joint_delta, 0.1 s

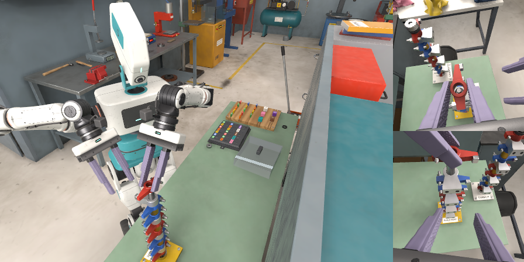R joints 148 60 -117 119 -77 71 40, 474 -227 362, 55 16 -82, 29 -96 0, 60. L joints 111 -7 -72 46 -83 79 -2, 570 -168 410, 29 -51 -81, -87 -50 0, 31. Torso joints 312. Base. Camera 1020 -304 917, -68 45 -58, 55 83 0

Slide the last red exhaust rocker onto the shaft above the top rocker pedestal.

R500500500500500500500500 L484515492536493486516469 B500500500
